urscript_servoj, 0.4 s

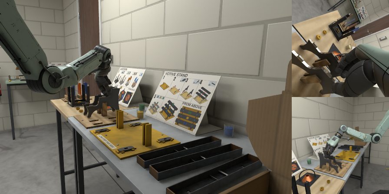R joints -42 28 86 22 -74 -65, 542 507 139, 39 10 -91, -18 98 3, 24, tips 19 35 149, 30 77 150, 8 78 150, -13 48 80. Torso joints 750. Base. Camera 292 -689 329, 37 91 -18, 93 -38 1
servoj([-0.7266, 0.4819, 1.4986, 0.3898, -1.3000, -1.1328])
rq_move(203)
set_thumb([0.019, 0.035, 0.149])
set_index([0.030, 0.077, 0.150])
set_middle([0.008, 0.078, 0.150])
set_ring([-0.013, 0.048, 0.080])
set_torso([0.750])
set_base([0.000, 0.000, 0.0000])

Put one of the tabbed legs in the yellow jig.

servoj([-0.7277, 0.4620, 1.4441, 0.3983, -1.2307, -1.1619])
set_index([0.030, 0.078, 0.150])
set_base([0.000, 0.000, -0.0001])
